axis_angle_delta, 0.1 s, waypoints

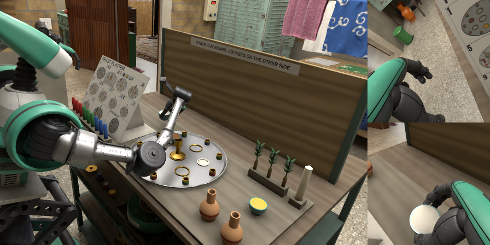R 659 -21 81, -24 51 -82, 91 42 0, 48, tips 15 12 125, 24 74 125, 6 75 125, -10 41 58, -21 40 53. L 410 456 203, -1 0 -100, -98 -17 1, 67, tips 15 -6 125, 24 -88 126, 6 -88 125, -10 -40 66, -22 -39 60. Base. Camera -71 -927 620, 61 65 -45, 75 -66 7

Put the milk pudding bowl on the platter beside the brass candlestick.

right position: 0.4 -5.3 0.4; rotation: -0.01 0.01 -1.00 5.5; gripper: 3.4; thumb: 0.3 3.9 -1.0; index: -0.2 -2.0 -0.5; middle: -0.1 -1.9 -0.6; ring: -0.1 0.1 -0.2; little: 0.0 0.1 -0.2
left position: 0.0 0.0 0.0; rotation: 0.07 0.22 -0.97 0.3; gripper: 6.7; thumb: 0.0 0.0 0.0; index: 0.0 0.0 0.0; middle: 0.0 0.0 0.0; ring: 0.0 0.1 0.0; little: 0.1 0.0 -0.1
base: -0.1 -0.1 0.0
